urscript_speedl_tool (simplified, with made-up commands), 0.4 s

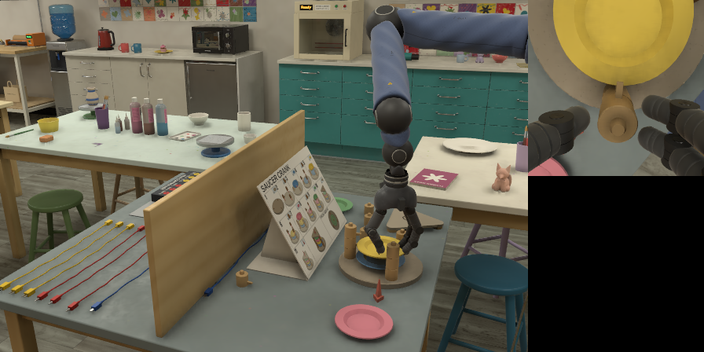R 334 665 1294, 2 100 2, 99 -2 14, 43, tips 0 -34 177, 15 32 178, -15 31 178. Base. Camera 786, -1 34 94, 100 2 0

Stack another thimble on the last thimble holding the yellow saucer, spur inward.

speedl(in_tool([0.036, 0.003, -0.087, 0.01, 0.00, -0.11]), a=5)
rq_move(161)
set_thumb([0.000, 0.000, 0.000])
set_index([0.000, 0.000, 0.001])
set_middle([0.000, 0.003, 0.000])
set_base([0.000, 0.000, 0.000])
